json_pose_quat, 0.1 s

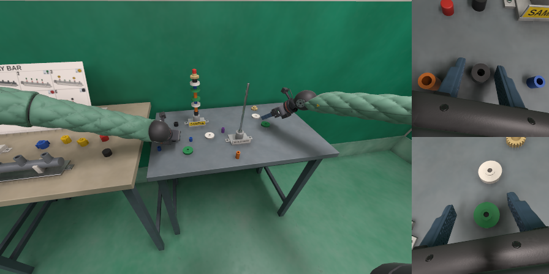R 832 -496 74, 63 33 -71, 46 -89 0, 76. L 795 35 22, 68 -20 -71, -28 -96 0, 44. Camera 146 -19 546, 76 -14 -64, -18 -98 0
{"right": {"position": [0.832, -0.496, 0.074], "rotation": [0.090, -0.898, -0.219, -0.372], "gripper": 0.076}, "left": {"position": [0.795, 0.035, 0.022], "rotation": [0.055, 0.915, -0.133, 0.377], "gripper": 0.044}}

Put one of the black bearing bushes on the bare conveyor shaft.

{"right": {"position": [0.831, -0.496, 0.074], "rotation": [0.090, -0.897, -0.219, -0.372]}, "left": {"position": [0.795, 0.034, 0.019], "rotation": [0.056, 0.914, -0.133, 0.379]}}
